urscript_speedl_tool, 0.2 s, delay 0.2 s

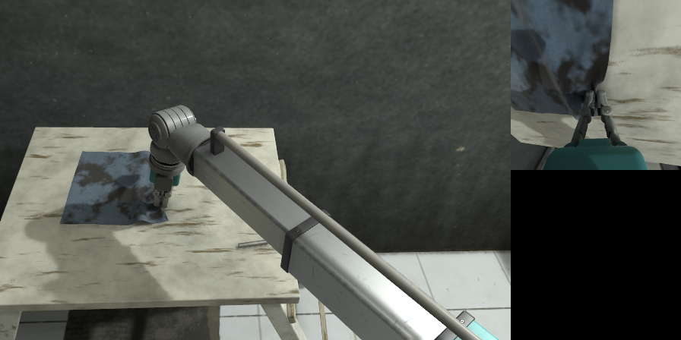R -144 791 760, -16 99 -1, 99 16 1, 2. Camera 1524, 4 67 74, 100 -6 0

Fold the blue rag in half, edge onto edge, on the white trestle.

speedl(in_tool([-0.001, -0.056, -0.042, 0.72, -0.05, 0.00]), a=5)
rq_move(255)
